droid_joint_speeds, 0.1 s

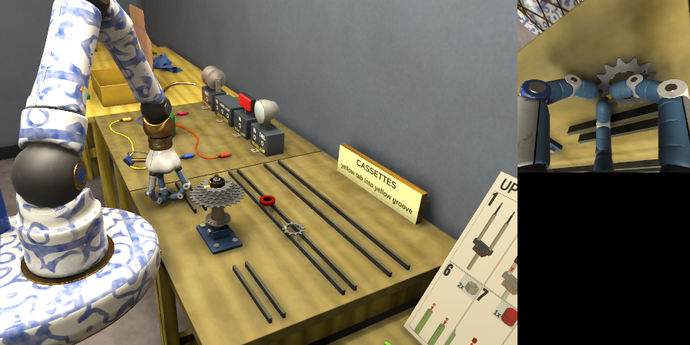R joints -60 34 -13 120 6 31 13, 317 266 2, 0 -11 -99, 86 50 -6, 15, tips 0 -15 132, 14 8 132, -14 7 132. Torso joints 580. Base. Camera 75 -716 603, 41 78 -46, 89 -46 2

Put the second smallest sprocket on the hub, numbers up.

[0.00, -0.02, 0.00, 0.00, 0.00, 0.02, 0.00, 1.00, 0.000, 0.000, 0.000, 0.000, 0.000, 0.000, 0.000, 0.000, 0.000, 0.001, 0.000, 0.000, 0.00]
